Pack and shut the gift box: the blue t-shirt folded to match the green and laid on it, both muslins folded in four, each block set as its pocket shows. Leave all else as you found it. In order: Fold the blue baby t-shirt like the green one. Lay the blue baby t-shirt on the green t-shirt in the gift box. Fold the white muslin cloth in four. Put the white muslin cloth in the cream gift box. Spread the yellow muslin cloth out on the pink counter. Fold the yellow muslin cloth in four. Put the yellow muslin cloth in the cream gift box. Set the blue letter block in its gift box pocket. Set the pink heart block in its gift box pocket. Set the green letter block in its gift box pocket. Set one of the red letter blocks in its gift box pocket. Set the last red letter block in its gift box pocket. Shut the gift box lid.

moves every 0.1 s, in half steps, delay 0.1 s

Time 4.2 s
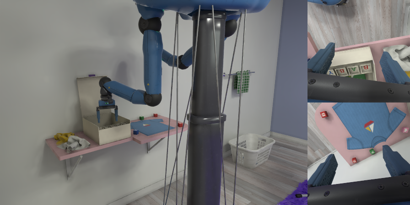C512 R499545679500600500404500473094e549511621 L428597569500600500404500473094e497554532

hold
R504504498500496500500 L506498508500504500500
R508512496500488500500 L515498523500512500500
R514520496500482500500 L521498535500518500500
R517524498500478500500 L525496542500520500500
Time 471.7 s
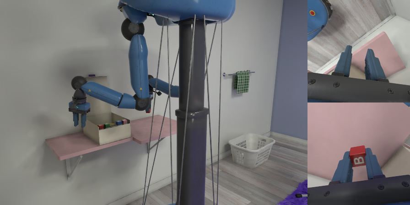C512 R484601647495600501480500402029e552559600 L400590526488598515403485519030e483559528

R444492454500468500500
R440492453500468500500
R437494451499466502500
R435494450499464502500
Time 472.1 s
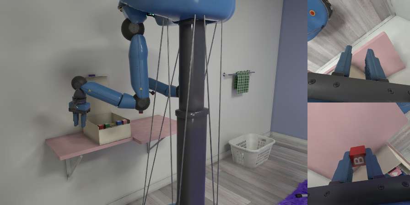C512 R471599637495600500504500400029e544557602 L400590526488598515403485519030e483559528

R437496451499464502500
R440496451500466500500
R443496453500468500500
R446496456499472502500
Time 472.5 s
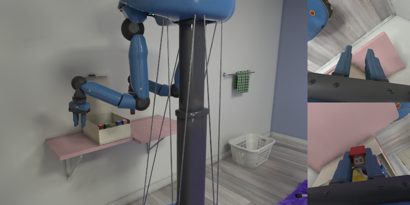C512 R457598627496600499530500405029e534555602 L400590526488598515403485519030e483559528

R452498458499476502500
R458498463500482503500
R461500468502486501500
R464502468500486500500
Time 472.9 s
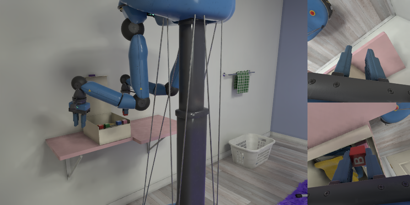C512 R446598619495600498546500411029e526552601 L400590526488598515403485519030e483559528

R464504468500488500500
R464504468499490502500
R467504471499490502500
R470506473500490500500
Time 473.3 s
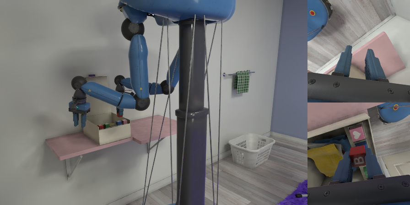C512 R438599612495600497554500416029e520549600 L400590526488598515403485519030e483559528

R473506473500490500500
R478506477500492500500
R482506480500494503500
R489508486
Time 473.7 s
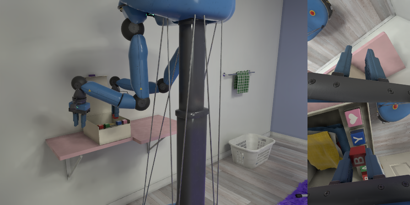C512 R431600607496600497559500419029e515547599 L400590526488598515403485519030e483559528

R490510490500498500500
R494510492
R498514493
R499516494
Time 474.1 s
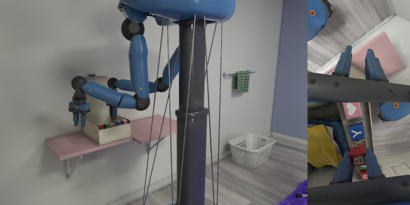C512 R429603605496600497560500420029e513546598 L400590526488598515403485519030e483559528

R499518494
R499520494
R500520497
R500518497
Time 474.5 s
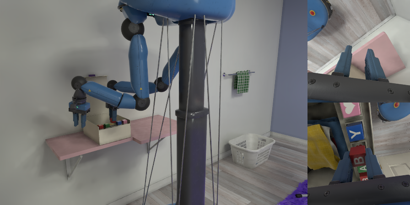C512 R429607604496600497560500420029e512545598 L400590526488598515403485519030e483559528

R500514497
R503508497
hold
hold
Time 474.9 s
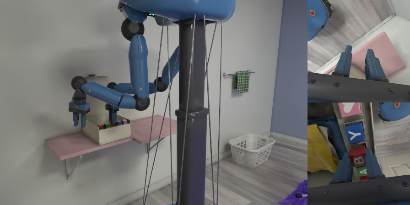C512 R428610604496600497560500420029e512545598 L400590526488598515403485519030e483559528

hold
R501502498
R501504498
hold
hold
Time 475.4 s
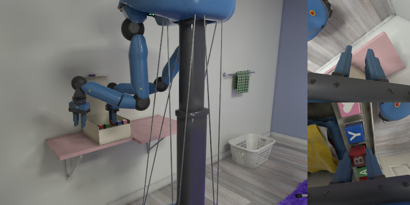C512 R428610604496600497560500420029e512545598 L400590526488598515403485519030e483559528

hold
R503502497
hold
R503500497
R503502497
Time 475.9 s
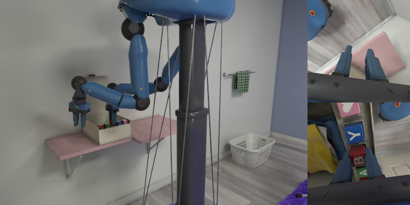C512 R428610604496600497560500420029e512545598 L400590526488598515403485519030e483559528

R503504497
R503504497
R503504497
R504506498
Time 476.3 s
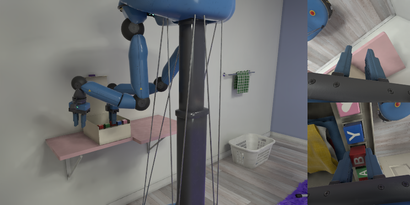C512 R428611603496600497560500420029e512545598 L400590526488598515403485519030e483559528

R503506500
R503508500
R501506498
R501506498
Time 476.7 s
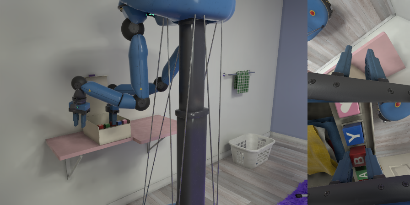C512 R428613604496600497560500420029e512545598 L400590526488598515403485519030e483559528

hold
R504502498
hold
hold
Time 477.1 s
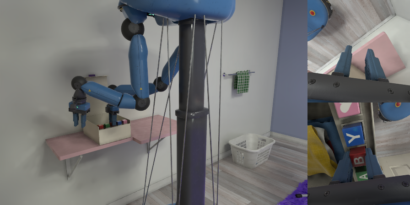C512 R428613603496600497560500420029e512545598 L400590526488598515403485519030e483559528

hold
R501500498500500500510
R501500498500500500505
hold
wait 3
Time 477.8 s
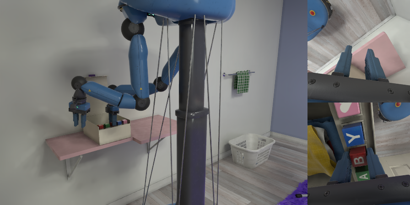C512 R428613604496600497560500420034e512545598 L400590526488598515403485519030e483559528

R504500498500500500505
hold
hold
R501500498
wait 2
R504500498500500500505
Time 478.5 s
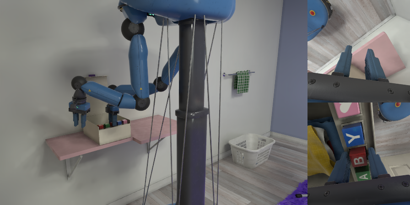C512 R428614603496600497560500420039e511545598 L400590526488598515403485519030e483559528

hold
hold
R501500498
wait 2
R503494500
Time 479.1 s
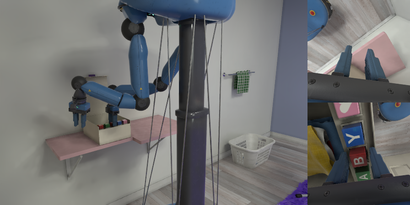C512 R428614603496600496560500420044e511545598 L400590526488598515403485519030e483559528

R504484498
R504474498
R503464500
R504460501500500500503
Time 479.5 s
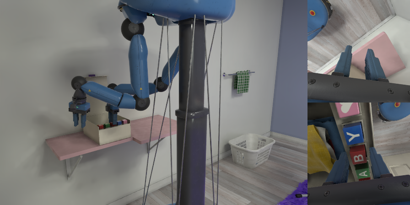C512 R429609604496600496560500420044e512545598 L400590526488598515403485519030e483559528

R506464499
R504476498
R501490498
hold
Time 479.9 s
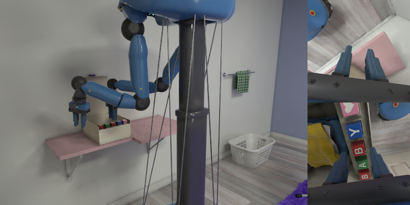C512 R429603604496600496560500420047e513546598 L400590526488598515403485519030e483559528

hold
hold
hold
R505496504499506502500
R506494508496510502500
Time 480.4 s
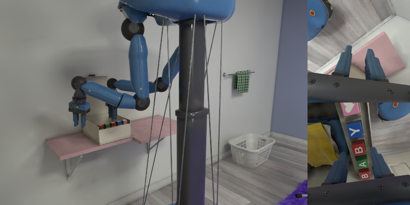C512 R429602604495600496559500419047e513546598 L400590526488598515403485519030e483559528

R507492511494512501500
R508492512494514501500
R509492515493518499500
R509492515492518501500
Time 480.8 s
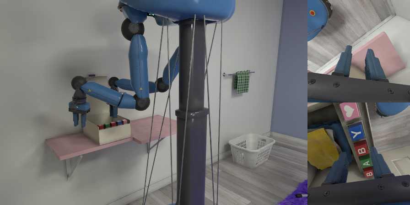C512 R430601607494600492549496413047e514546600 L400590526488598515403485519030e483559528

R507488516492520501500
R509488518492520501500
R510488519492520501500
R510488519492522501500
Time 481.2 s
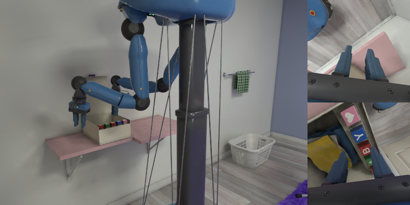C512 R432598611492599486536490407047e516547603 L400590526488598515403485519030e483559528

R510488519490522500500
R509488520489522501500
R509488520489522501500
R509488520490522500500
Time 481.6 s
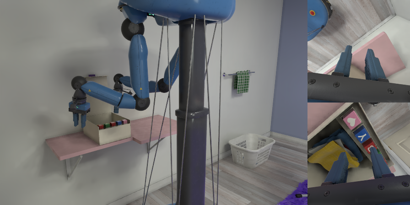C512 R433595616488597480520482404047e518548606 L400590526488598515403485519030e483559528

R508488522490522500500
R508488522490522500500
R508488522490522500500
R506488521490522500500
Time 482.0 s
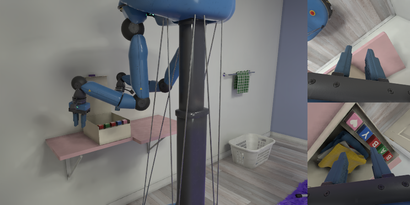C512 R435592621485596475503475403047e520548608 L400590526488598515403485519030e483559528

R506488521490522497500
R508488522490524497500
R507488524488524498500
R507488526486526499500
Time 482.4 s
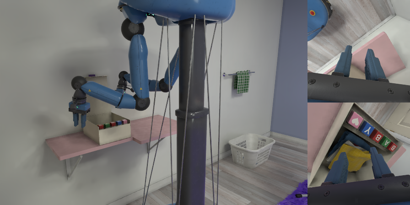C512 R436590627482593470485467407047e520548611 L400590526488598515403485519030e483559528

R506486528486528499500
R506486528487528497500
R506486528485528496500
R506486528484530497500
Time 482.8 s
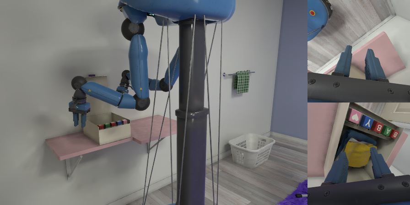C512 R436587633476590464465457416047e521547615 L400590526488598515403485519030e483559528

R506488528484530497500
R504488529484530497500
R503486528484530497500
R503486528483528496500
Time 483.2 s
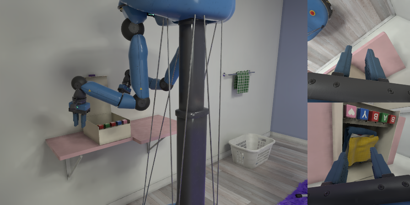C512 R437584640469586459447449433047e522547619 L400590526488598515403485519030e483559528

R503486528481528498500
R500486528483528499500
R501488527484526497500
R501488524483526496500
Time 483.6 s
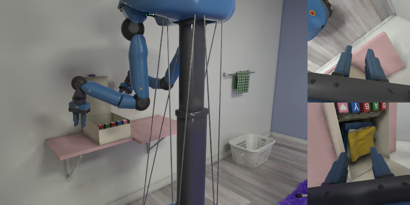C512 R437581647462581455433442453047e523546623 L400590526488598515403485519030e483559528

R499490523481524498500
R497490523481524498500
R495490522483522496500
R496490520483522496500
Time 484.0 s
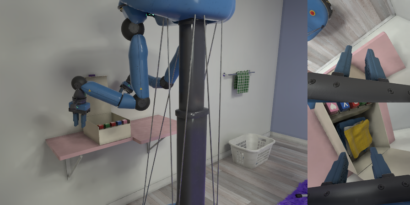C512 R436578652456575451425439474047e523545627 L400590526488598515403485519030e483559528

R496490520481522498500
R496490520481524498500
R496490520480524496500
R496490520477524497500
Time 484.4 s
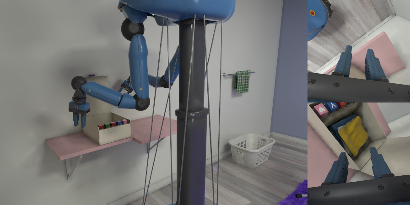C512 R434576657449569449421439497047e523543630 L400590526488598515403485519030e483559528

R495490522477526497500
R495490522477526497500
R495490519475526495500
R493490518475526495500
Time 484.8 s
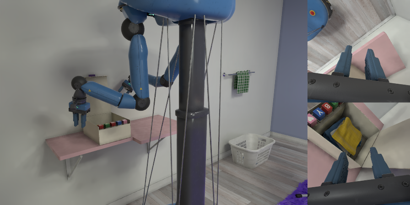C512 R433574662441561448421444524047e524542633 L400590526488598515403485519030e483559528

R495490519477526494500
R495492519477526494500
R495492516477524497500
R495492516477524497500
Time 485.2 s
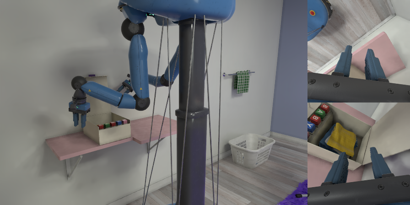C512 R431572667433554449426453548047e525542635 L400590526488598515403485519030e483559528

R495494516477524497500
R493494515477522497500
R493494512478520495500
R493494512480520496500
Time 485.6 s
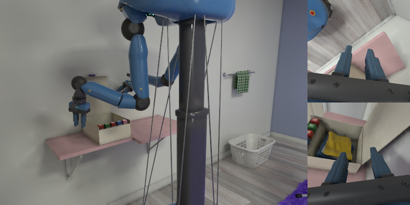C512 R429571671426548452434466567047e525541636 L400590526488598515403485519030e483559528

R493494512480520499500
R492496509480518499500
R491496508478516498500
R489496507478516498500
